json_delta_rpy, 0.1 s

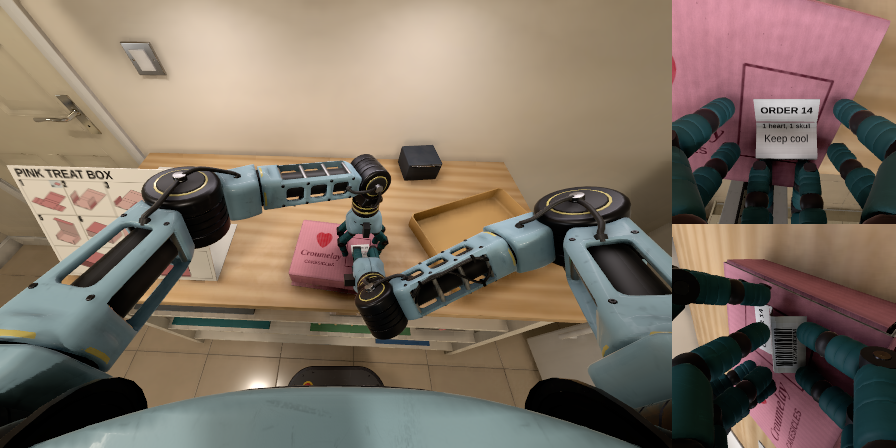R 391 -68 79, 72 2 -70, -70 -2 -72, 17, tips 19 -17 131, 19 16 131, -19 16 131, -19 -17 131. L 437 -65 79, -13 0 -99, 5 -100 0, 67, tips 18 41 131, 19 -42 131, -19 -41 131, -19 42 131. Base. Head 0 54. Camera 126 -1 617, 58 0 -81, 0 -100 0

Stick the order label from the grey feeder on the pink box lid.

{"right": {"grip": 0.19}}
